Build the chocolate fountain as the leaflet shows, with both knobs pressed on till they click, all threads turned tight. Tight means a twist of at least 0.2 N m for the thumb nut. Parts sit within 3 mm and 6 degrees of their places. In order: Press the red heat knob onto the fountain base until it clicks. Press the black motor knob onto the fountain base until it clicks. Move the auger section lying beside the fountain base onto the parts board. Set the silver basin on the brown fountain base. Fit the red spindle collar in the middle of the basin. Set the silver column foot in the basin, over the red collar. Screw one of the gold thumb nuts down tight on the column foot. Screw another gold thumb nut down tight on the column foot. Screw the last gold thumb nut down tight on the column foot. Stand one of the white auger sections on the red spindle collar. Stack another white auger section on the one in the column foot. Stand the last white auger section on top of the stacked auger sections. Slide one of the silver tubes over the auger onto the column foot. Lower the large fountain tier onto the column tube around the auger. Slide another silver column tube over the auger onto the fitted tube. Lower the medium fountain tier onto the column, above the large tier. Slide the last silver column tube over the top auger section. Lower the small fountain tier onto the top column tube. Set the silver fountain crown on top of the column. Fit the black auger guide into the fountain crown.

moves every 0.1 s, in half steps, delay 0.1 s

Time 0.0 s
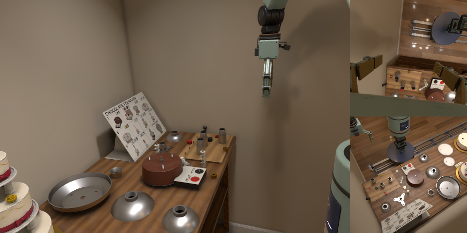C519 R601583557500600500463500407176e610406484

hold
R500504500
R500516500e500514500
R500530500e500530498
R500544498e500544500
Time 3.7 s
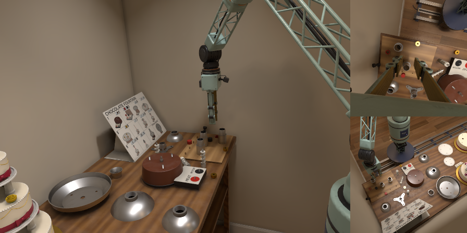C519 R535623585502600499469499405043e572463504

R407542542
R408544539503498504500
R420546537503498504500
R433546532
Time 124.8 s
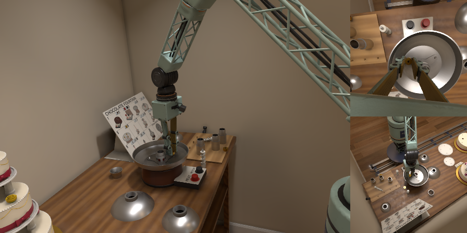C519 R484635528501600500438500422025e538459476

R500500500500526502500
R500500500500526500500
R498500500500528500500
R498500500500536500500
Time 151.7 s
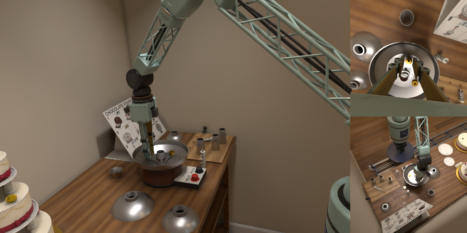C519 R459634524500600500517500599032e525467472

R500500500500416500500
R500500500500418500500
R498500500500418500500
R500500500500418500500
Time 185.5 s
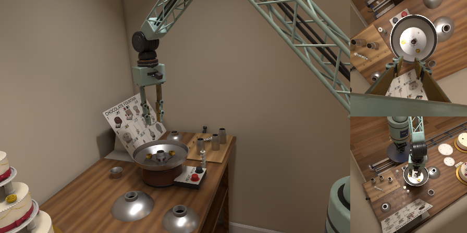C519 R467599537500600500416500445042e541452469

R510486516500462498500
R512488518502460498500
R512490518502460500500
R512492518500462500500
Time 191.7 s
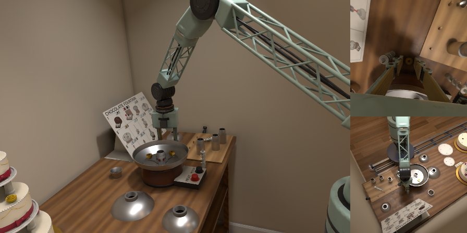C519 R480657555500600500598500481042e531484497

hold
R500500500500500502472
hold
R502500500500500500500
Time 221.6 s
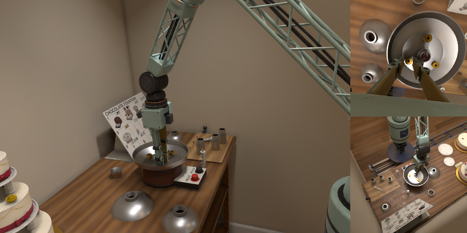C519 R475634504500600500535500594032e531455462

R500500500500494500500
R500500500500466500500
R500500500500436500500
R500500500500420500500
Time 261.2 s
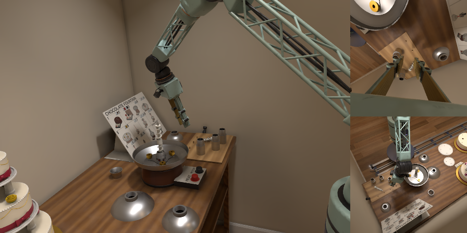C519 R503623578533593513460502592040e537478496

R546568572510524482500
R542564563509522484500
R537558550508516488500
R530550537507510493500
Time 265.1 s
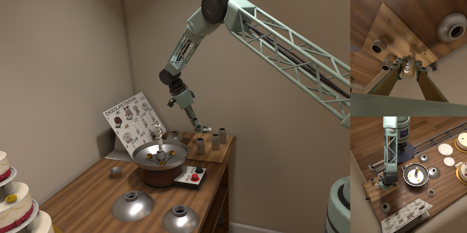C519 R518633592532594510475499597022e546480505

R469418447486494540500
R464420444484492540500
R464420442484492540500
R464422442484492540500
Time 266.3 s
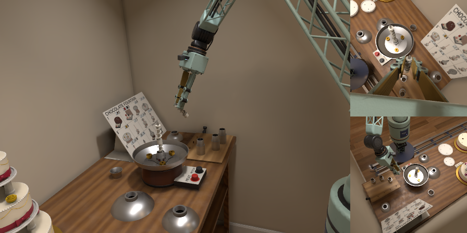C519 R495586553456588482459499591022e577443482

R454438428477490537500
R454442428477490537500
R456448427479490537500
R460458435481492535500
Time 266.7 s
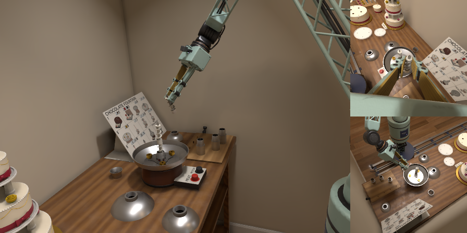C519 R486573538438572469454499589022e580440480

R464470442481492528500
R470482453484494522500
R476494462489494517500
R481510465491496514500
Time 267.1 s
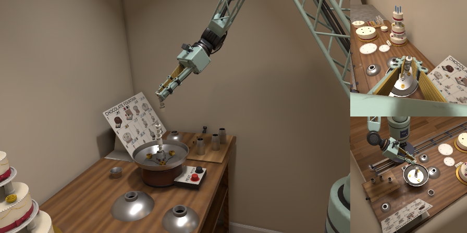C519 R480568527429558460451500587022e579441481

R481526469492496512500
R488534480
R494534493
R500526498
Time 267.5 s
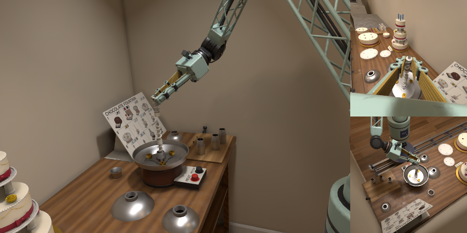C519 R476573521426550456449500586022e576446485

R500520500500500500500
R500512500
R500506500
R500502500
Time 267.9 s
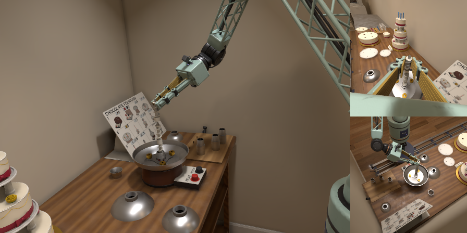C519 R476576521426550455449500586022e575447487

hold
R500500500
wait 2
R500502500500502500500
R502504500500508500500
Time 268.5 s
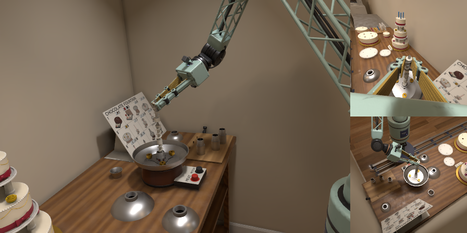C519 R476577521426550456449500586022e575447487

R502506500500512500500
R502508500500514500500
R502510502500510500500
R502512502
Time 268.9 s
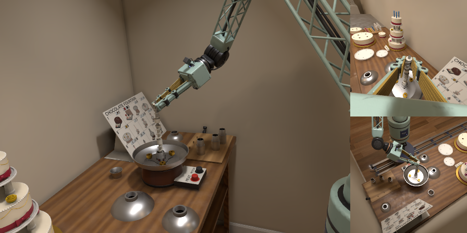C519 R476578521422550462456500590022e576446485

R500512502
R498512500500500498500
R500510500
R502510500
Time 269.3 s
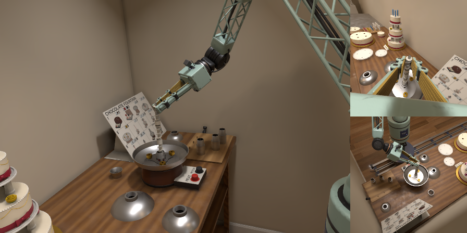C519 R476580521422550462457500590022e576446486

R500510500
hold
R500500500
hold
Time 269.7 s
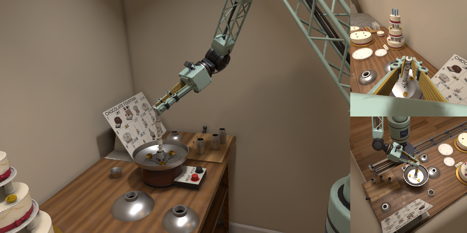C519 R476582521422550463457500590022e575447487

hold
hold
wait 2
R500500500500500500512
hold
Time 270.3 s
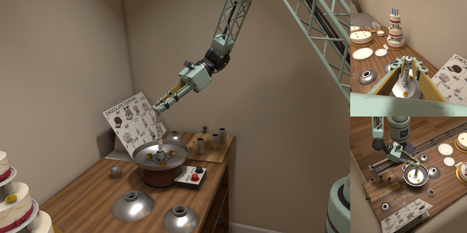C519 R476582521422550463457500590022e575447487

hold
hold
hold
R507488503
R515472505
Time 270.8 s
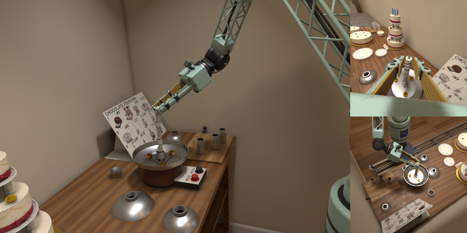C519 R476582521422550463457500590035e576446486

R527450511
R534436517
R542434524503500495500
R546444527506500489500
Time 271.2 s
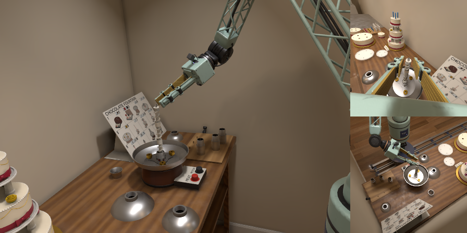C519 R481572523422550463457500590034e581442483

R551470540508500480500
R560496555511500475516
R564528564514500469500
R563550567515500466500
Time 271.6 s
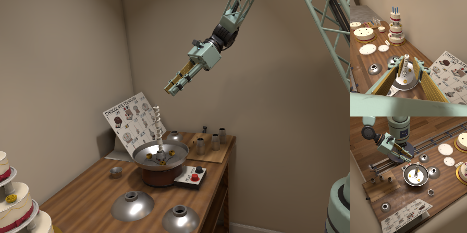C519 R492565531428561467458500591036e588436477

R559568568517502464500
R554580564517502462500
R549586559519502461500
R545590558521502461500
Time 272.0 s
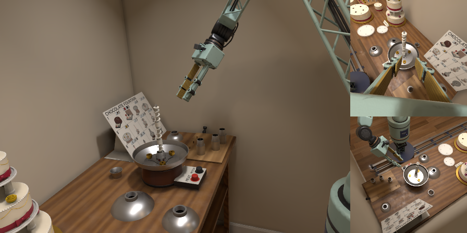C519 R506580547448581475458501591051e586440482

R541594553520502459500
R539596549520502459500
R532600545521502461500
R531600541521502461500
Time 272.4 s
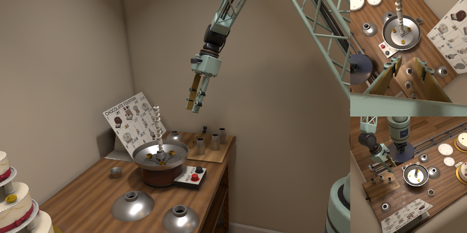C519 R515599558470594485459501591051e578446487

R523596532519502463500
R517588525517502466500
R513576516515502472500
R506564511512500479500
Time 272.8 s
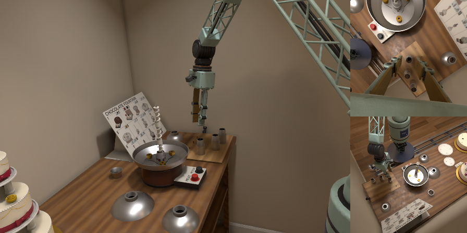C519 R520618564492600495460501592051e567455492

R503552505510500488500
R500542500
R502530498
R500520498
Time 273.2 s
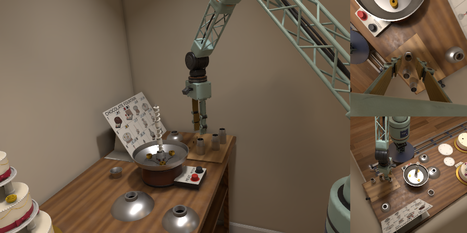C519 R520627565499600500460500592051e563458494

R500514500
R500508500
R500504500
hold
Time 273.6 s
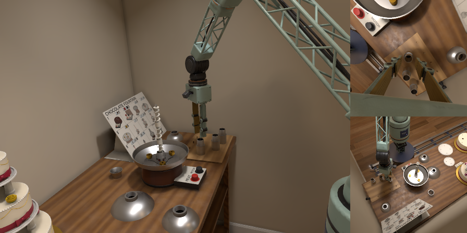C519 R521630565500600500460500592051e562460495

hold
hold
R500514500
R500530500
R500540500500500498500
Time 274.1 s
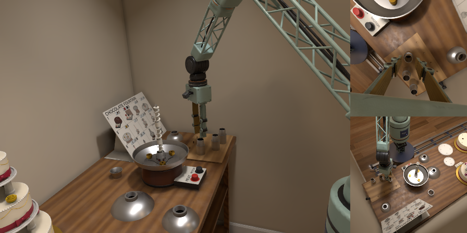C519 R520632565500600500460500592051e561461497

R500538500
R498530500
R500524500
hold
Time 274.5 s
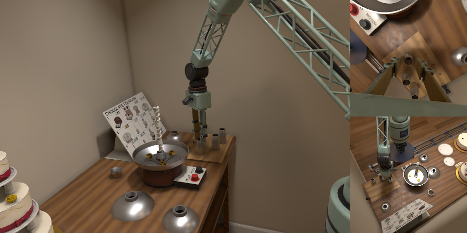C519 R520640565501600500460500592050e559465500

hold
hold
R500500500500500500472
hold
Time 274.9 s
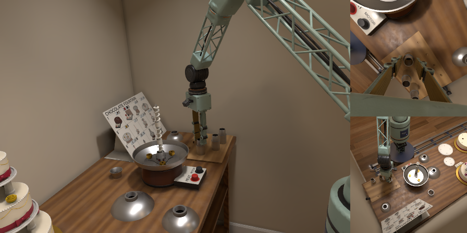C519 R520640565501600500460500592050e559465500

hold
hold
hold
hold
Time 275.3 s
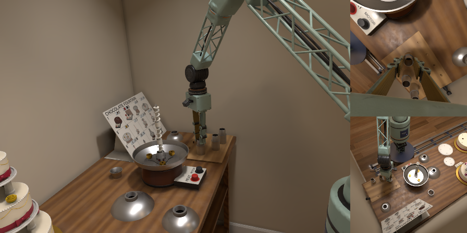C519 R520640565501600500460500592035e559466500

hold
hold
R500484500
R500462500
R498434498
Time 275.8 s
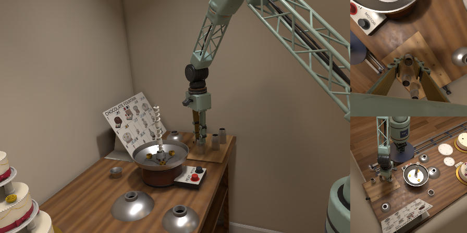C519 R520638565501600500460500592035e559465499

R495418495
R487402488
R482396481
R474396475
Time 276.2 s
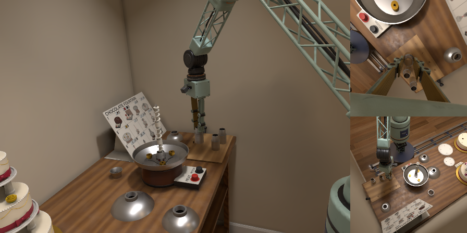C519 R519620563500600501460499592035e563456491

R467398470
R462400465
R459404461
R457408458
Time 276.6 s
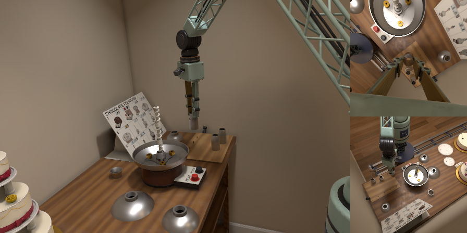C519 R512599557501600501460499592035e565446479

R452410455
R450412453
R449414451
R447416450
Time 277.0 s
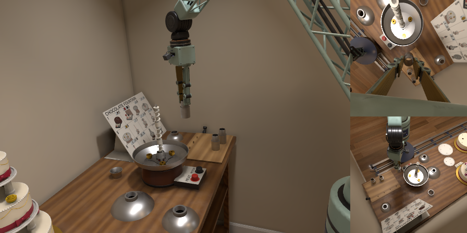C519 R502580547501600501460499592035e565438467

R447418450
R444422448
R442424445
R439428443
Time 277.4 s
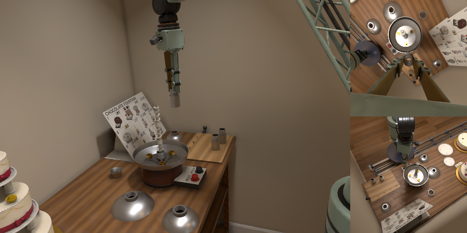C519 R491563536501600501460499592035e565434457

R439434443
R442444447
R450460453
R457478462
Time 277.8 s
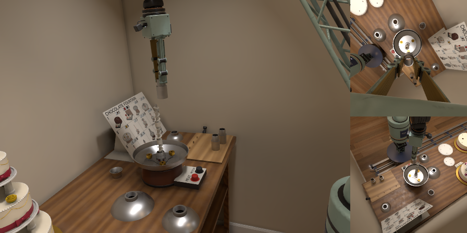C519 R477549524501600501460499592035e561431448

R467494468
R480512482
R490524492
R498524498
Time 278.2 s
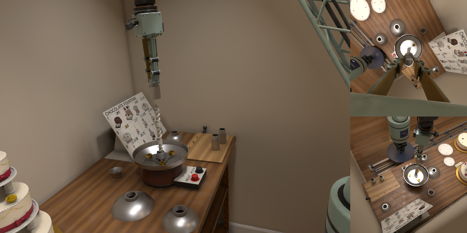C519 R472550519501600500460500592035e559432447

R500516500
R500508500
R500506500
hold
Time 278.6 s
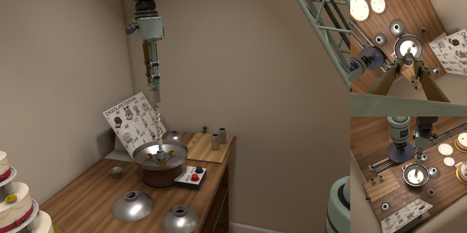C519 R472553519501600500460500592035e558432447

hold
hold
R500514498
R500532498
R500552500
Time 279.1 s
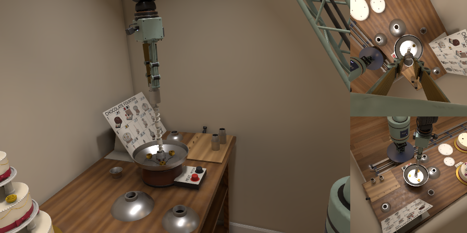C519 R472555519501600500460500592035e558433448

R500564500
R500574500
R500580500
R500580500
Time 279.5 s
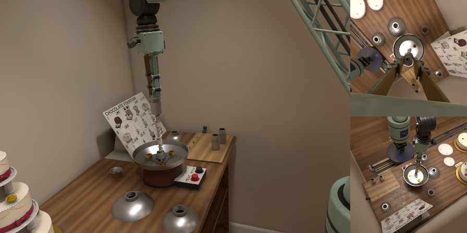C519 R472569519501600500460500592035e554436451

R500578500
R500578500
R500578500
R500578500
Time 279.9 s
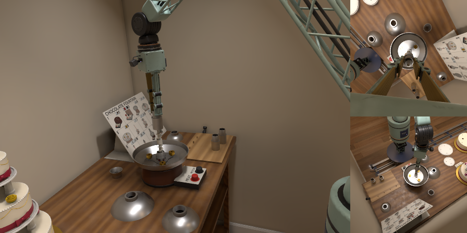C519 R472586519501600500460500592035e548441455

R500580500
R500574500
R502570500
R502554500
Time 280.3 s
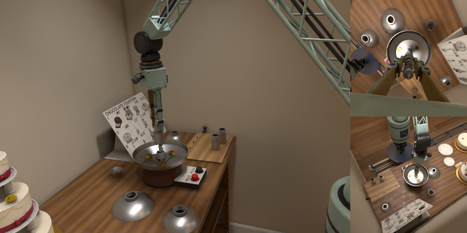C519 R472603519501600500460501592035e543446460

R500538500
R500524500
R500518500
R500516500
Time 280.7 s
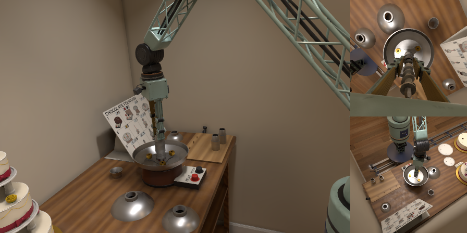C519 R472611519501600500460500592035e540449462

R500516500
R500510500
hold
R500500500
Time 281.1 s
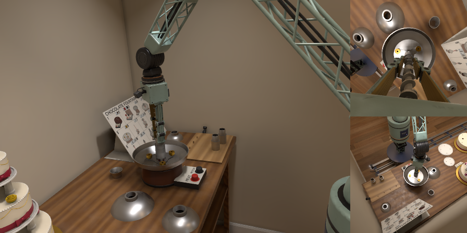C519 R472613519501600500460500592035e539450463

hold
R500500500500500500511
hold
hold
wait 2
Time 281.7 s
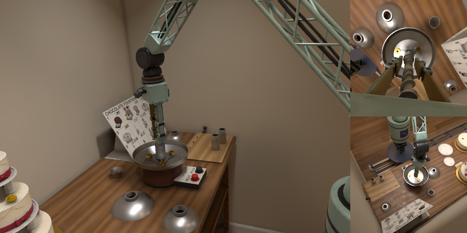C519 R472613519501600500460500592046e539450463

hold
R500498500
R500482500
R500460500
R500430500
R500410500
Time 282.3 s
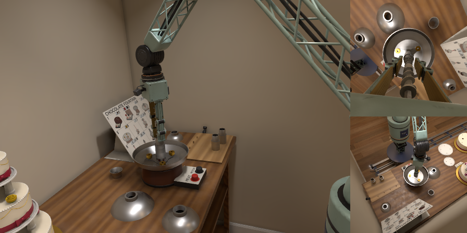C519 R472608519500600500460500592046e543447460

R500394498
R498386498
R494386493
R491388487
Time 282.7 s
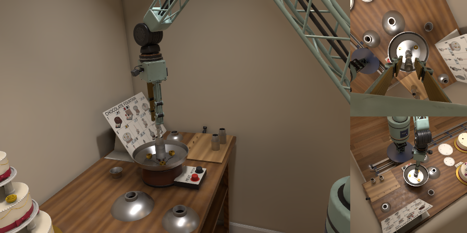C519 R472585519500600501460499592046e551438453

R484406473
R475428458
R463462440
R456494427500500498518
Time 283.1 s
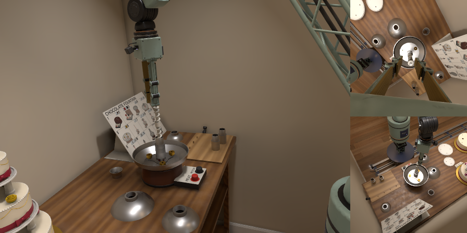C519 R468567512500600501460499592046e554434445

R453532420
R452556416
R455574421
R456582427
